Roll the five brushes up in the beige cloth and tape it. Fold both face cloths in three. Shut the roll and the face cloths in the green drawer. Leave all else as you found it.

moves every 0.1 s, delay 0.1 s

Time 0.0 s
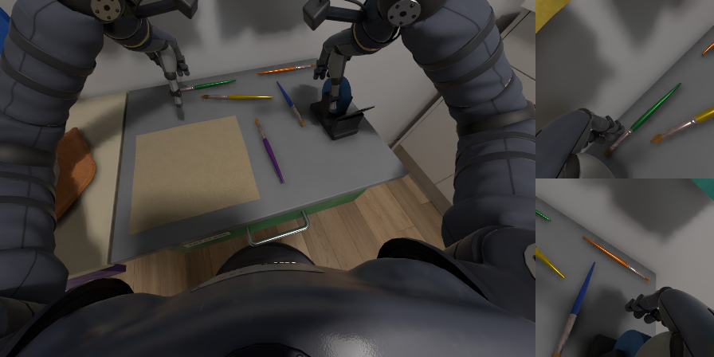C561 R534564345500600500488500599096t515488623i521606624m504606625r487607622l472604602e604559312 L450565351500600500512500401096t515512623i521394624m504394625r487393622l472396602e393562296 E493561

hold
E509498
R500500500 E532491
E565482
E598473
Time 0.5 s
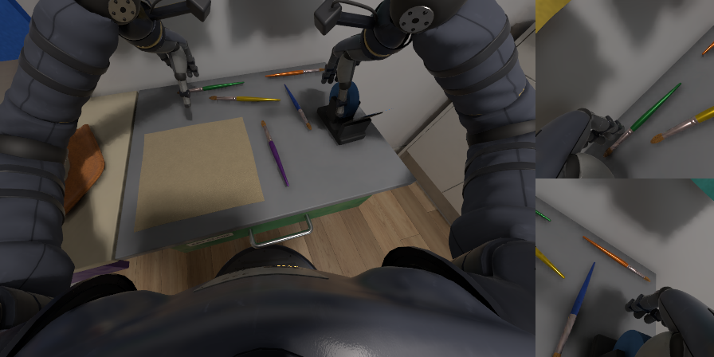C559 R546565340500600500500500600096t515488623i521606624m504606625r487607622l472604602e612560299 L463566355500600500500500400096t515512623i521394624m504394625r487393622l472396602e400562308 E499559

E623467
E636463
E634464
E617468
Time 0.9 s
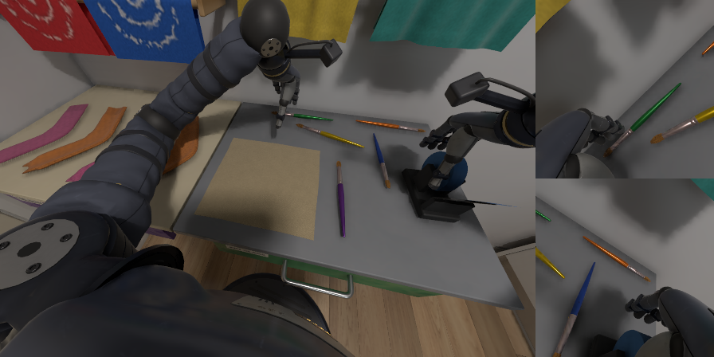C551 R595568298500600500552500585096t515488623i521606624m504606625r487607622l472604602e630562228 L532568354500600500448500415096t515512623i521394624m504394625r487393622l472396602e453565347 E531551

E588476
E552486
hold
hold
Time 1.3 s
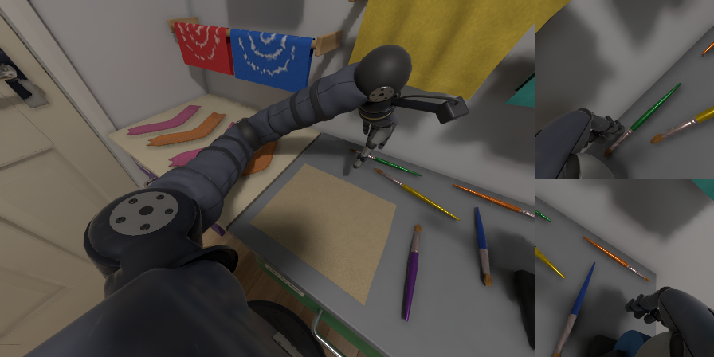C546 R610569266500600500575500566096t515488623i521606624m504606625r487607622l472604602e623564189 L567570338500600500425500434096t515512623i521394624m504394625r487393622l472396602e490566354 E548546

hold
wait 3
E497498
E480487
E451468
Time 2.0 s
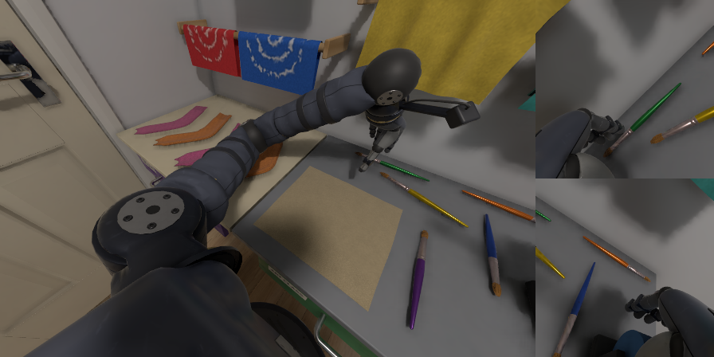C545 R610569266500600500575500566096t515488623i521606624m504606625r487607622l472604602e623564189 L567570338500600500425500434096t515512623i521394624m504394625r487393622l472396602e490567354 E548546

E416446
E388428
E373418
E375419
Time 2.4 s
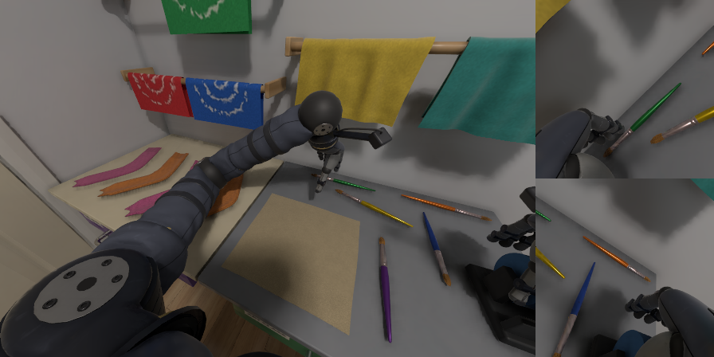C532 R591574300500600500547500588096t515488623i521606624m504606625r487607622l472604602e630569232 L525575352500600500453500412096t515512623i521394624m504394625r487393622l472396602e447571340 E528532

E392430
E422450
hold
hold
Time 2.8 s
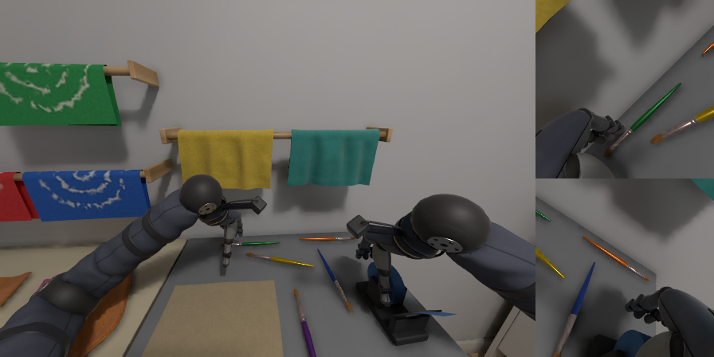C516 R551580331500600500504500600096t515488623i521606624m504606625r487607622l472604602e615575287 L469581350500600500496500400096t515512623i521394624m504394625r487393622l472396602e404578305 E502516

hold
hold
hold
hold
hold
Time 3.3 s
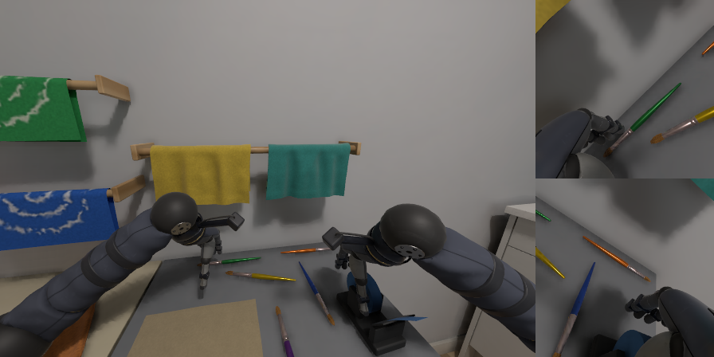C514 R547581333500600500500500600096t515488623i521606624m504606625r487607622l472604602e613576291 L464582348500600500500500400096t515512623i521394624m504394625r487393622l472396602e401578301 E500514

E494501
E474504
E444510
E410516
E381522
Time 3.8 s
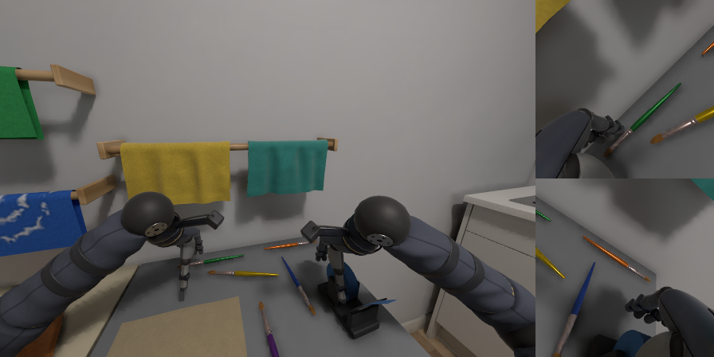C516 R526580340500600500481500598096t515488623i521606624m504606625r487607622l472604602e598575312 L441581339500600500519500402096t515512623i521394624m504394625r487393622l472396602e388578281 E489516

E363525
E357526
E364525
E383521
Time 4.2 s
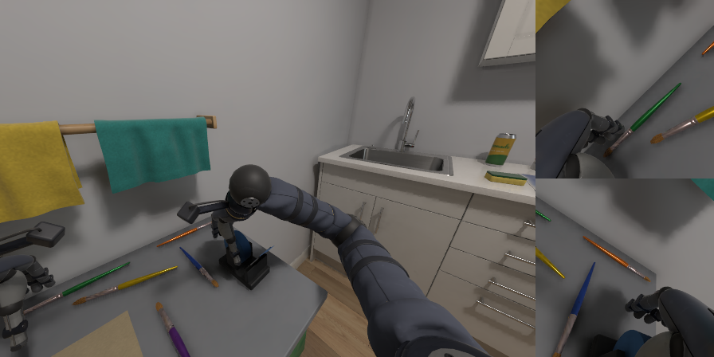C522 R458578335500600500429500571096t515488623i521606624m504606625r487607622l472604602e534573353 L389578287500600500571500430096t515512623i521394624m504394625r487393622l472396602e377575209 E455523

E413516
E449509
hold
hold
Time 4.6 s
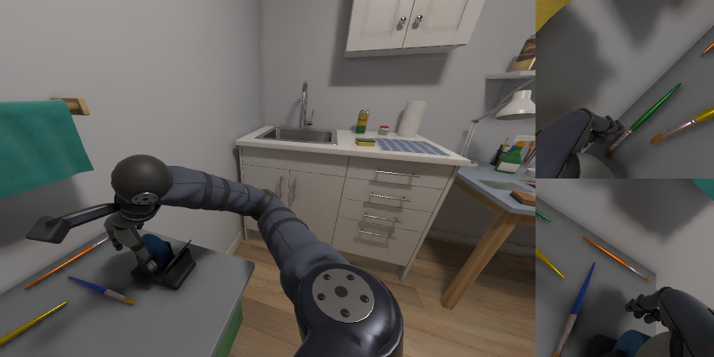C526 R428577318500600500412500547096t515488623i521606624m504606625r487607622l472604602e496571357 L376577252500600500588500453096t515512623i521394624m504394625r487393622l472396602e388574174 E438526

hold
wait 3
E503501
E518504
E546510
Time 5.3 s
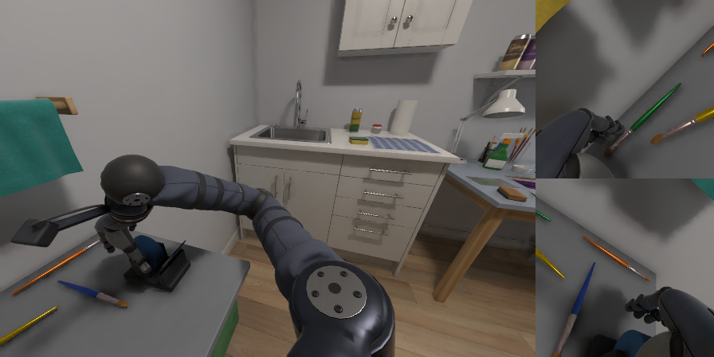C526 R428576318500600500412500547096t515488623i521606624m504606625r487607622l472604602e495571357 L376577252500600500589500454096t515512623i521394624m504394625r487393622l472396602e388574174 E437526

E580517
E611523
E633528
E643530
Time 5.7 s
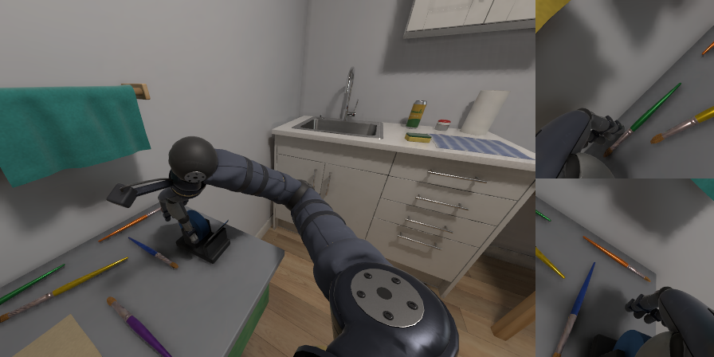C530 R463575338500600500433500574096t515488623i521606624m504606625r487607622l472604602e540570351 L392575293500600500567500426096t515512623i521394624m504394625r487393622l472396602e377572216 E457530

E640529
E624526
E597520
E561513
